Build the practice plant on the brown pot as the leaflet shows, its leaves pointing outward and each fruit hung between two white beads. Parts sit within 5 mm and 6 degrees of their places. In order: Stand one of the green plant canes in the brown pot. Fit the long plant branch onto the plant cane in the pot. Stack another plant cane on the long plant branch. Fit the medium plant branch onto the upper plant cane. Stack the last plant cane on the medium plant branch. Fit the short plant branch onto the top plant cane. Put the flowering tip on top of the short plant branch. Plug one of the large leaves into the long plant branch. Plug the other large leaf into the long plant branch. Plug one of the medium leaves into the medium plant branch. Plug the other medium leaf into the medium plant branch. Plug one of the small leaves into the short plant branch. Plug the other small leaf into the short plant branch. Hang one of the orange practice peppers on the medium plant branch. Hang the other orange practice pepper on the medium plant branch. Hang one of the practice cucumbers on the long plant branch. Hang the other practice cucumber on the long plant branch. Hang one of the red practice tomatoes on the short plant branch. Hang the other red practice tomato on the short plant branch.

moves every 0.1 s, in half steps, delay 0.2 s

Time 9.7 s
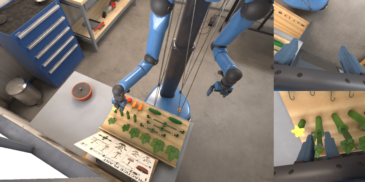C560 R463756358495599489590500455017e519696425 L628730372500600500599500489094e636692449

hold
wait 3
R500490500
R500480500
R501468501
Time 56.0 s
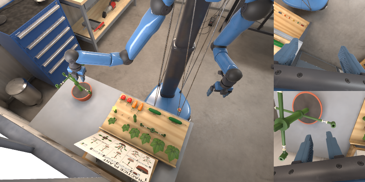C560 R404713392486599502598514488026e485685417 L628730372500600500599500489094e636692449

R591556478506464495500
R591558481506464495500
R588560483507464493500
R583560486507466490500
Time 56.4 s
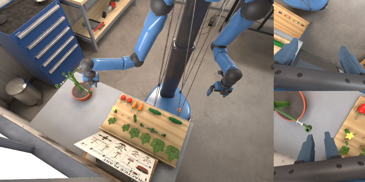C560 R424725387489599502598511517026e501692420 L628730372500600500599500489094e636692449

R568556491506472492500
R550546495506478495500
R527526497504488496500
hold
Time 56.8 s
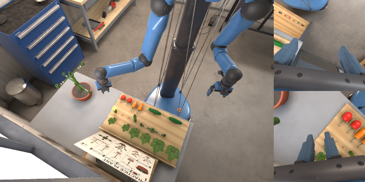C560 R441738384493600506592504540026e512695423 L628730372500600500599500489094e636692449

R500500500
hold
B500501501
B503506511
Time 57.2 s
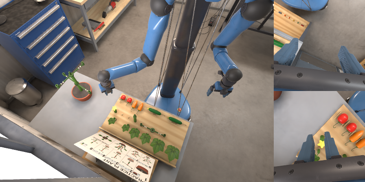C560 R443740384494600507590502543026e512695424 L628730372500600500599500489094e636692449

B508516528
B513525544
B515530552
B514530552
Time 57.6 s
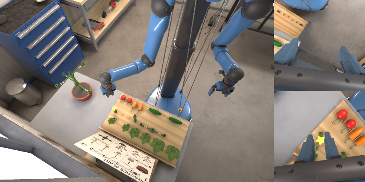C560 R450741374495600506588502548026e520695414 L635729374501600500600499495094e642692450

B512525544
B507516528
hold
hold
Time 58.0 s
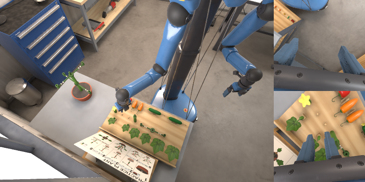C560 R476739347492600506580502560026e535695400 L660731373499600500600501509094e651692451

hold
hold
hold
R510496496
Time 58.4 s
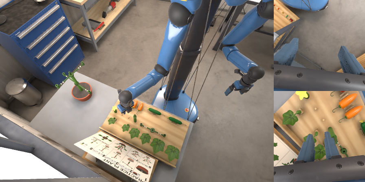C560 R474740349494600505579502561026e535695401 L657729376501600500600499510094e651692452

hold
hold
hold
hold
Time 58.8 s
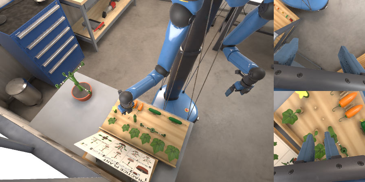C560 R476740347493600506579502561026e535695401 L660730374500600500600500510094e651692451

R513506496501488501500
R531510493503476503500
R539510492504470502500
R538510494506466500500
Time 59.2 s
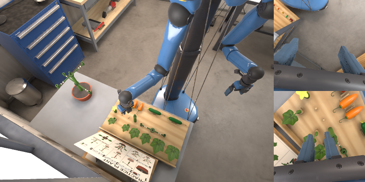C560 R477741348492600506575502566026e537695402 L658730375500600500600500510094e651692452

R536510494504466499500
R534512496501466499500
R531514495500470500500
R526512495501478501500
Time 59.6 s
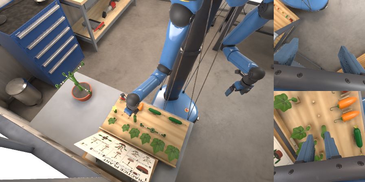C560 R486743346490599507557500582026e541696405 L659730375500600500600500510094e651692451

R514506498501488501500
hold
hold
R500500500
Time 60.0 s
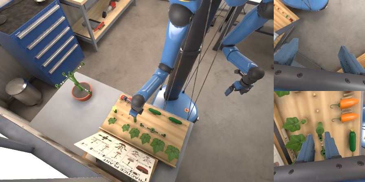C560 R490745345489599506544500590026e542696407 L659730375500600500600500510094e651692452

hold
R503506500499500499500
R504512499
R503520500
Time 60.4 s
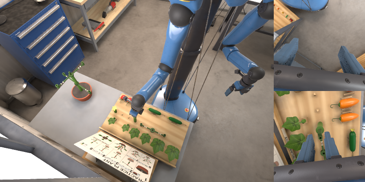C560 R490746345489599506545500590026e543696407 L659730375500600500600500510094e651692451

R499528501
R497534503
R494534503
R496528501
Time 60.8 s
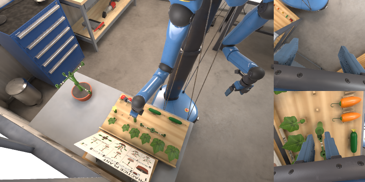C560 R490751345489599506545500590026e543696407 L659730375500600500600500510094e651692451

R499518501
R500508500
hold
hold
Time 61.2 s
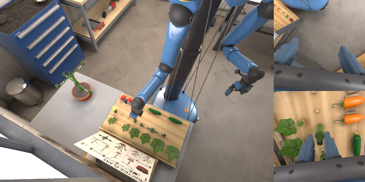C560 R490756346489599506545500590026e543696407 L659730375500600500600500510094e651692452

R500500500500500500474
hold
hold
hold
hold
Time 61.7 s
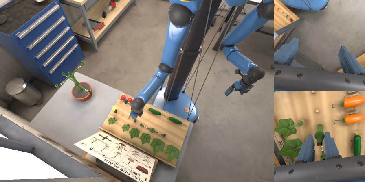C560 R490756345489599506545500590016e543696407 L659730375500600500600500510094e651692451

hold
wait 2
R500490500
R500480500
R501466501
